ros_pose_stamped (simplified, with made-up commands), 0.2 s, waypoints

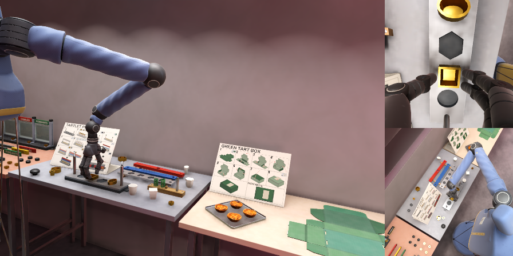R 467 -324 857, 0 0 -100, -99 17 0, 52, tips 0 -37 176, 15 37 178, -15 37 178. Base. Camera -900 -1172 1419, 96 20 -17, 22 -97 7
pose: {position: {x: 0.4672, y: -0.3242, z: 0.8566}, orientation: {x: 0.645, y: -0.765, z: 0.000, w: 0.002}}
gripper: {position: 0.0519}
thumb: {thumb_x: 0.0000, thumb_y: -0.0372, thumb_z: 0.1763}
index: {index_x: 0.0152, index_y: 0.0370, index_z: 0.1780}
middle: {middle_x: -0.0152, middle_y: 0.0374, middle_z: 0.1779}
base: {forward: 0.0000, left: 0.0000, turn_left: 0.000}

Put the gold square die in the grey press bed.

pose: {position: {x: 0.4690, y: -0.3152, z: 0.8892}, orientation: {x: 0.634, y: -0.773, z: 0.003, w: 0.006}}
gripper: {position: 0.0644}
thumb: {thumb_x: 0.0000, thumb_y: -0.0441, thumb_z: 0.1764}
index: {index_x: 0.0152, index_y: 0.0427, index_z: 0.1780}
middle: {middle_x: -0.0152, middle_y: 0.0431, middle_z: 0.1779}
base: {forward: 0.0001, left: 0.0001, turn_left: 0.001}
